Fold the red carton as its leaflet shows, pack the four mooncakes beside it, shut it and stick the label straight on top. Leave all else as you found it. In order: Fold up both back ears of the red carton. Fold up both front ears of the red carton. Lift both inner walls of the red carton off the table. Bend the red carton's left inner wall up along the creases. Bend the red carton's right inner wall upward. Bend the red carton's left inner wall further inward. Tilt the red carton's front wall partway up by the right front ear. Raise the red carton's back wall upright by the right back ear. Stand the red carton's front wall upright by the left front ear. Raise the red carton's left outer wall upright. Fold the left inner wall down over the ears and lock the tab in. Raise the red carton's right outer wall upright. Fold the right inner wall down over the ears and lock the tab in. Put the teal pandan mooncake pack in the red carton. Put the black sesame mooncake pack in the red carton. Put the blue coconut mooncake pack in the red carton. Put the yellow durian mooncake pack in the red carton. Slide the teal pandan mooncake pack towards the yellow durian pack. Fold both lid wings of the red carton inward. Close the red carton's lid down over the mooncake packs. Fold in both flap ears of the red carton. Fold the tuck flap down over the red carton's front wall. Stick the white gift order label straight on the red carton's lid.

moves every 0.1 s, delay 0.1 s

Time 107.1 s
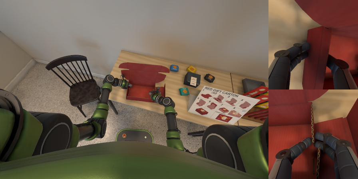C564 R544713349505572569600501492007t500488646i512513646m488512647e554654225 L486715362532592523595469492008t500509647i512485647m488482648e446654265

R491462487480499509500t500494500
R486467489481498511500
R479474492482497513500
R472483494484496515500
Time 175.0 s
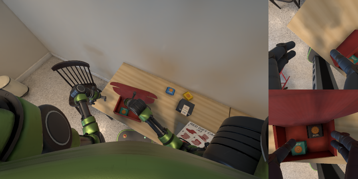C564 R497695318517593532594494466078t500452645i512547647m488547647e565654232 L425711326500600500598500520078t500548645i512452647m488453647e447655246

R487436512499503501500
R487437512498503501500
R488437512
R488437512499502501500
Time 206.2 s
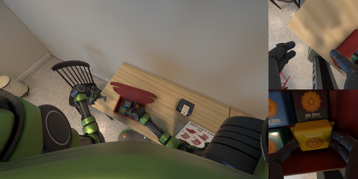C564 R498734306512598514594493468066t500461645i512543645m488544646e565654232 L425711326500600500598500520078t500548645i512452647m488453647e447655246

hold
hold
hold
hold
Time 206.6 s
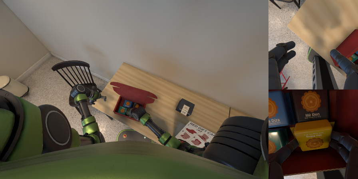C564 R498734306512598514594493468066t500461645i512543645m488544646e565654232 L425711326500600500598500520078t500548645i512452647m488453647e447655246

hold
hold
hold
hold
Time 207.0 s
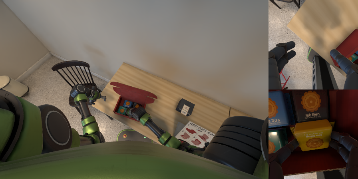C564 R498734306512598514594493468066t500461645i512543645m488544646e565654232 L425711326500600500598500520078t500548645i512452647m488453647e447655246

hold
hold
hold
hold
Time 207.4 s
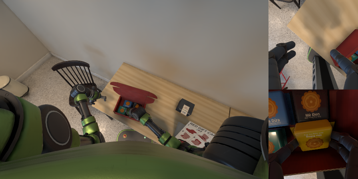C564 R498734306512598514594493468066t500461645i512543645m488544646e565654232 L425711326500600500598500520078t500548645i512452647m488453647e447655246

hold
hold
hold
R503503498
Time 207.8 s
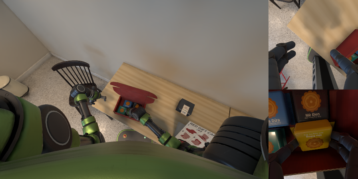C564 R498734306512598514594493468066t500461645i512543645m488544646e565654232 L425711326500600500598500520078t500548645i512452647m488453647e447655246

R502497498
R501493497497499501500
R500491496495500502500i500494501m500495500
R499493495491500503500
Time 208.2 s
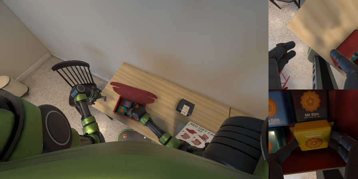C564 R498733304512599513595493468066t500459645i512542646m488542646e565654231 L425710326500600500598500520078t500548645i512452647m488453647e447655246

R499498495488501504500
R500502497485501505500
R501505500484501506500
R501505503484501506500
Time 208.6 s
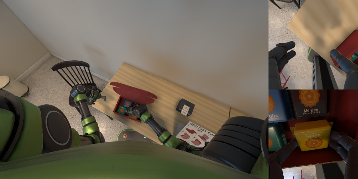C564 R498732303507600500595493468066t500459645i512542647m488542646e563655232 L425710326500600500598500520078t500548645i512452647m488453647e447655246

R501506503485501505500
R501507502489501503500
R501508500
R501506499497500501500
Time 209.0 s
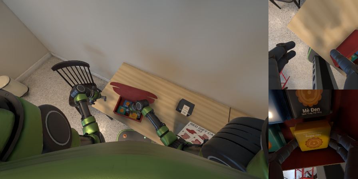C564 R498734303501598482595493469066t500459645i512542647m488542646e558655237 L425711326500600500598500520078t500548645i512452647m488453647e447655245

hold
hold
hold
hold
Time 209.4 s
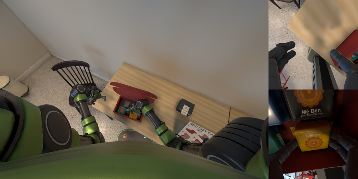C564 R498736304500598479595493469066t500459645i512542647m488542646e557655239 L425711326500600500598500520078t500548645i512452647m488453647e447655246

hold
R500501499
hold
hold
hold
